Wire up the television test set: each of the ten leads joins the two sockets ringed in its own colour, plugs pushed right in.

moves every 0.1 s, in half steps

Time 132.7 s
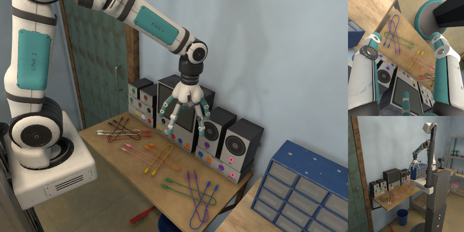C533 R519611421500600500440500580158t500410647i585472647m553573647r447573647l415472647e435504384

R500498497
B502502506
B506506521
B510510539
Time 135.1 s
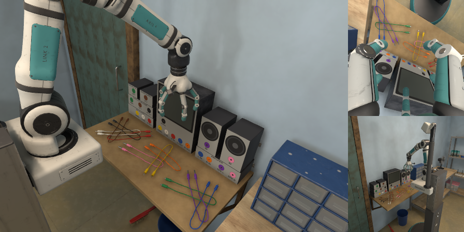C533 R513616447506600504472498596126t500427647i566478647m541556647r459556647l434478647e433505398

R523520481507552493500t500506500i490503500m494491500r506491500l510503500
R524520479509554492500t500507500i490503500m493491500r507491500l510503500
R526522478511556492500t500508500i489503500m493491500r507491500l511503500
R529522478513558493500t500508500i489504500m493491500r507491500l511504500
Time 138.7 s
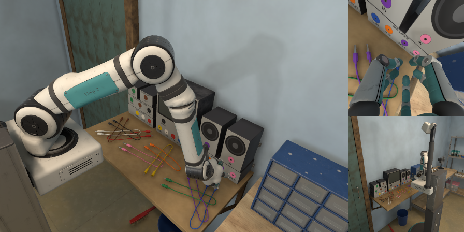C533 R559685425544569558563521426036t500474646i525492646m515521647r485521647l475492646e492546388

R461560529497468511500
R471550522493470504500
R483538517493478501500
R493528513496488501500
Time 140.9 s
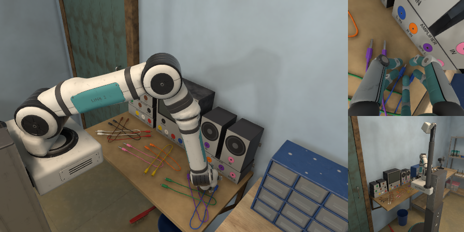C533 R554698431529573562576521439036t500474646i525492646m515521647r485521647l475492646e497558391

Rt500507500i494502500m496494500r503496500l506502500
R500500500499502499500t500505500i491503500m497496500r503495500l509503500
R501502499499504499500t500505500i496502500m497496500r503495500l505501500
R499504499500504500500t500505500i495502500m497496500r503495500l505501500
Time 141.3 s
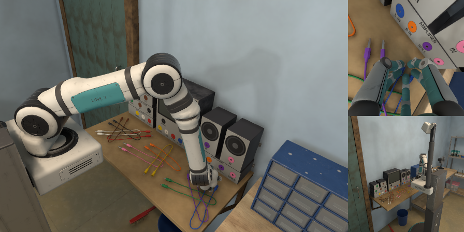C533 R555698431530573561575521437023t500481646i518494647m512516647r488516647l482494647e497558391

R499504499501504499500t500504498i495502497m496495497r504495497l505501497
R501504499t500513492i480506488m488483488r512484488l519506488
R501504499500502500500t500500499i499500500m499499500r501499500l501500500
R500506497500504500500t500507497i490503495m494491495r507491495l510504495
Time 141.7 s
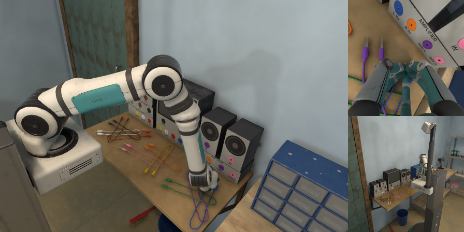C533 R555700431532573560574521436009t500486644i511496644m507510644r493510644l489496644e498559391

R499508499t500501500i498501499m498498499r502497499l502501499
R497508500t500504499i496502497m497496497r503495497l504502497
R499510501t500496503i506499503m503504503r497504503l494499503
R499512499t500497501i503500502m501502501r499502501l497500502
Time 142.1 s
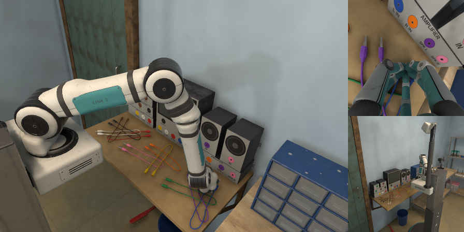C533 R555702431533573560573521435011t500486645i512496644m508510645r492510645l488496644e498561391

R499514499t500499500i500500501m500499500r501500500l500501501
R499514499t500499501i502499502m501502501r498502501l498499502
R497514500r496503503l497500502
R497516500r494504503l494501502
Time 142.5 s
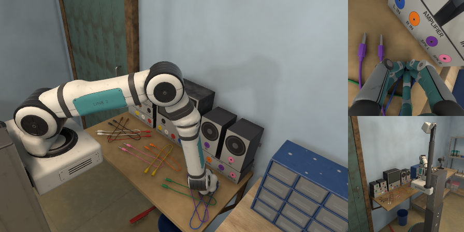C533 R555705430533573560573521435012t500484647i514495646m510512646r497509643l489493645e499564391

R497516500r492506505l493502503
Rm499500500r489507506l494503502
R497510503r487509508
Rr486509509l493504503
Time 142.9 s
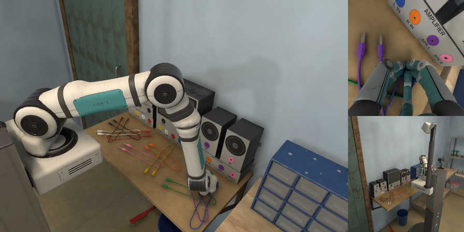C533 R556706430533573560573521435015t500484647i514495647m511514647r498512644l488492645e499565391

Rr485510509l493505503
Rr487505505l493506503
R497506500
R497508500r486504504l492507502
R497510500r486503504l492507502
R497512500l492508502
Rr485502504
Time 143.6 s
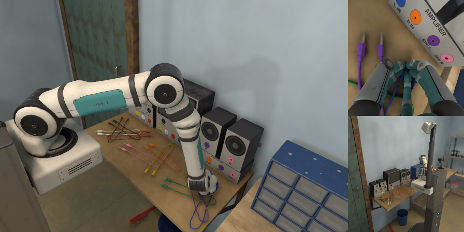C533 R556706430533573560573521435016t500484647i514495647m510513647r494515647l487492646e500565391

R497512500r484502504l491509502
hold
Rr483501504l491510503
Rl490511503
Rr482500504
R497506500r481500503l490512502
R497498500l489512502
R497490500r481498502
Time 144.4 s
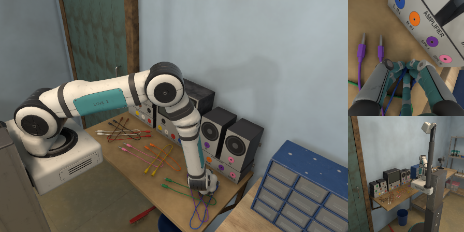C533 R556704431533573560573521435019t500484647i514495647m510513647r489517648l482495648e499564391

R494480497l493511501
R483464494500502500500r487494500
R470448492500504500500r494492499l501509498
R450436500500504500500r498488496l505510496
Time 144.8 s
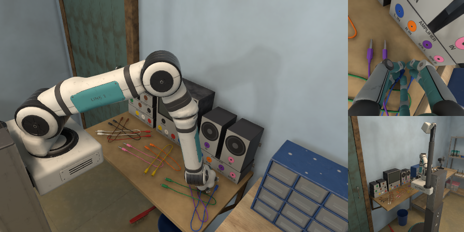C533 R552696430534573559572521433026t500484647i514495647m510513647r477521651l474498650e496556391

R433436514500506500500r501485495l507510495
R422448528501508499500r504484494l509509495
R414462538501508499500r506483493l510509494
R413476545503508500500r508482492l511509494
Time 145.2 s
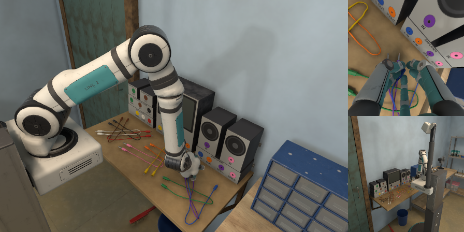C533 R534686436538572558568521429023t500484647i514495647m510513647r481518650l478496649e488542396

R416484551503508500500r508482492l511508494
R418492554500510500500r509482491l511508494
R422496558500510500500r509483491l510509494
R425502564501508499500r507483491
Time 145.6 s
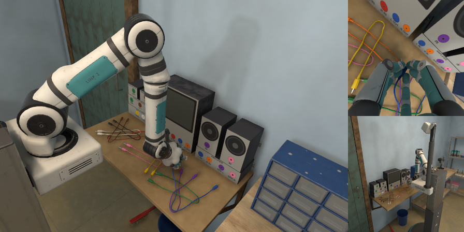C533 R517684449542572555563521425017t500484647i514495647m510513647r490515648l485493647e482538409

R432504568501508499500r505484491l507511495
R443510577503510500500r503484492
R459516584503510500500l506512495
R483524589501508499500r499485494
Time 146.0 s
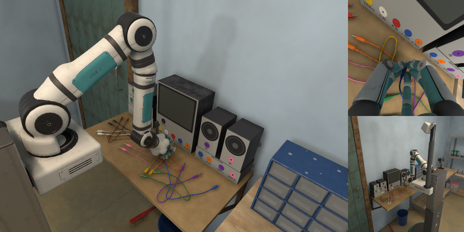C533 R506687467547571553557521421013t500484647i514495647m510512647r496511645l484494647e475540429

R504526591501506499500r497486494l507513494
R524528585500504500500r495489496
R538528574500504500500r494505504l502500499
R540524559r493510507l500497501
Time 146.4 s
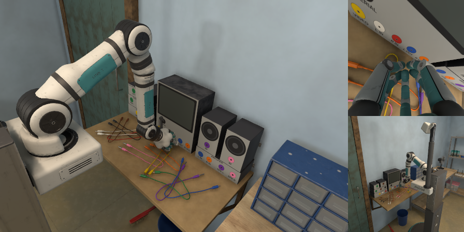C533 R512694485549571551555521419008t500484647i514495647m510513647r497502640l483502646e470548441

R536516543r494512507l500496501
R524508525l501497500
R510504510l502497500
Rl502497500
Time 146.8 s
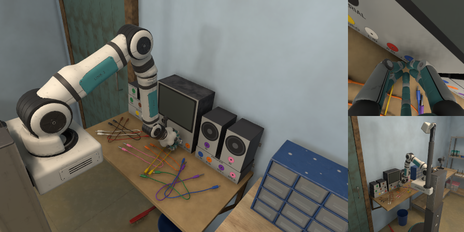C533 R516696491549571551555521419015t500484647i514495647m510513647r491512646l484497647e471552444

Rr499501501
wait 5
R501498496
hold
hold
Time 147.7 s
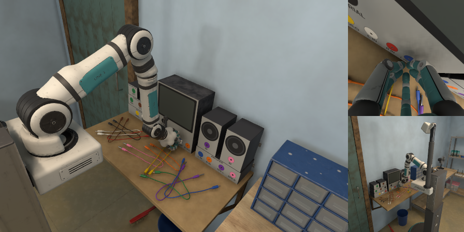C533 R517696490549571551555521419016t500484647i514495647m510513647r491513647l485495647e471552444

hold
R499494496501502501500t500497500i504499500m502503500r498502500l497499500
R493490490t500493500i507498500m504506500r496505500l493498500
R483480480t500490500i510497500m506508500r494508500l490497500
R474470470499500501500
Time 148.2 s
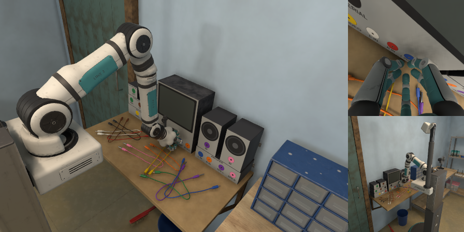C533 R515694489549571551554522419027t500478647i520493647m513517646r488517647l480494647e470550443

R467466463497500503500t500496500r497504500
R463466458497500503500m501502500l498499500
R464472463
R471478470
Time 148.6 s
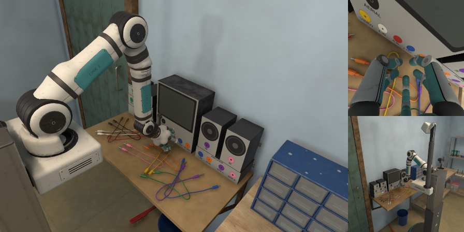C533 R507687480548572550553521418036t500474647i525492647m515521646r485521647l475492647e467541439

R483486480
R492494489
hold
hold
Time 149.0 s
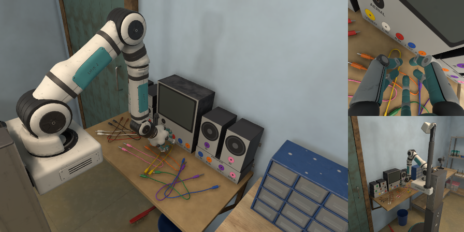C533 R505686478548573550553521418036t500474647i525492647m515521646r485521647l475492647e466539438

R500498497
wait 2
R501492496499500501500
R502482490
R506466472496502504500
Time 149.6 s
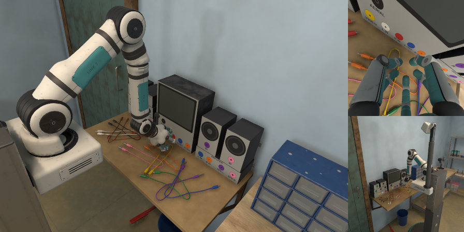C533 R505684477547573549553521418036t500474647i525492647m515521646r485521647l475492647e465537436

R512452449491504508500
R520452425488506511500
R527458407488506514500
R530462402488506514500
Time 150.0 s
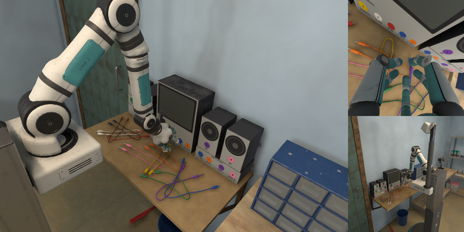C533 R509674462543580542548519415036t500474647i525492647m515521646r485521647l475492647e463525422

R529464403487506512500
R526464414487506512500
R521464430490506513500
R514468451491506508500
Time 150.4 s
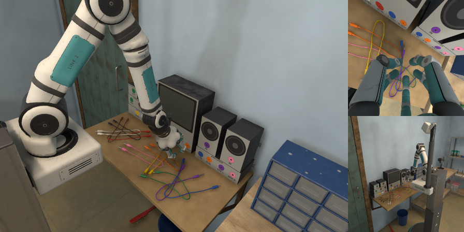C533 R514667443536587533543516411036t500474647i525492647m515521646r485521647l475492647e459517408

R509474472494504506500
R503482489
R501490496499500501500
hold
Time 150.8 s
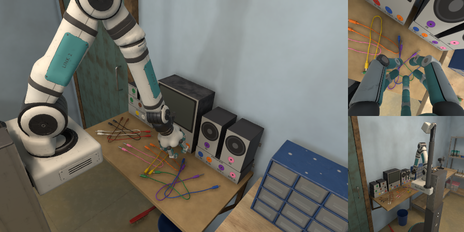C533 R516663439534589530541514410036t500474647i525492647m515521646r485521647l475492647e456514404

hold
R499498499
hold
hold
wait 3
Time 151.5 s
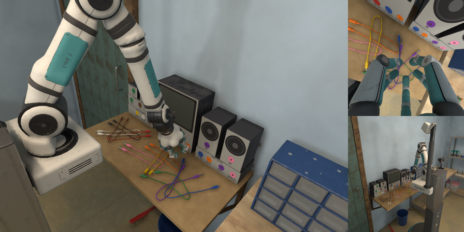C533 R516663439534589530541514410036t500474647i525492647m515521646r485521647l475492647e456514404

R499498499499498499500t500502500i498501500m499499500r501499500l502501500
R499496499497496497500t500501500i499501500m500499500l501500500
R497494500493490493500t500509496i488504494m493490494r507490494l512504494
R496494501489484491500t500501500i498500500m499499500r501499500l502500500
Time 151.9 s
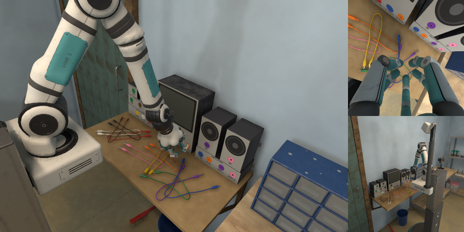C533 R515662439536589528547509412025t500479645i519494644m512516644r488516644l481494644e455514405

R494496503485478490500t500502499i497501499m498498499r502498499l503501499
R494498503482476490500t500510495i486505492m491488493r509488493l514505492
R496500504482474493500t500499501i502500501m501502501r499502501l498499501
R496502504483474494500t500501500i497501499m499498499r501498499l503501499
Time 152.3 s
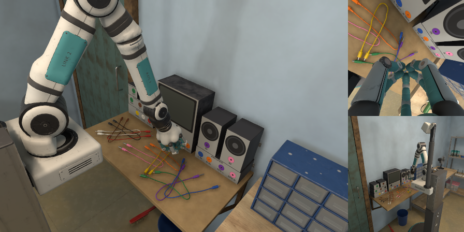C533 R515662441537590523562494422017t500482644i514496643m509513643r491513643l486495643e454513407

R494504503483474494500t500494504i509497505m505507505r494507505l491497505
R496506504482472495500t500497502
R494508506482470498500
R491510505483466500500r499502501
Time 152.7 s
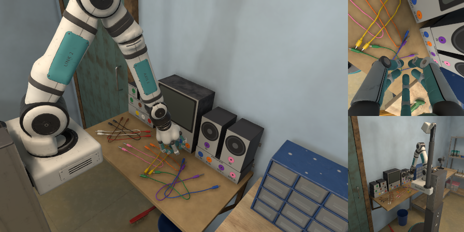C533 R513664442535592519577483439028t500478647i520494646m513517646r487517646l480493646e454514409

R493514507482458501500
R491518508479450504500
R490520510479446504500
R488522511480444505500
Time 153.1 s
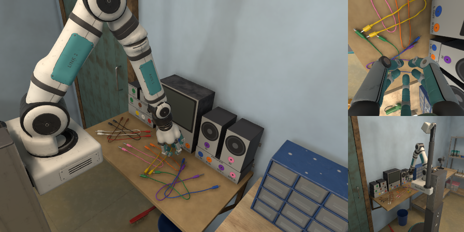C533 R511669444526595515595478476028t500478647i521493646m513518646r487518647l479493646e457517412

R488524511483444508500
R490524513484444507500
R490524513486444505500
R488526511486444508500
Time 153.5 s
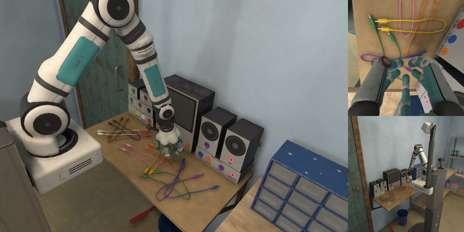C533 R509675447515598512596483520028t500478647i521493646m513518646r487518647l479493646e461521416

R490526510487444510500
R490526510489442508500
R488528511491442508500
R488530511493444510500
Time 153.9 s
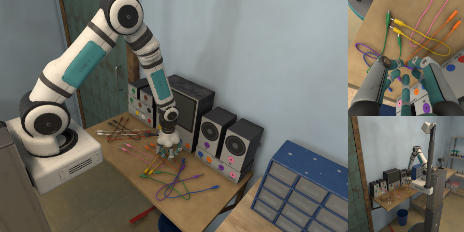C533 R506682450504600507579493561028t500478647i521493646m513518646r487518647l479493646e466526420

R491530511494444511500
R493532510494444511500
R491534508496444510500
R491534508497446511500
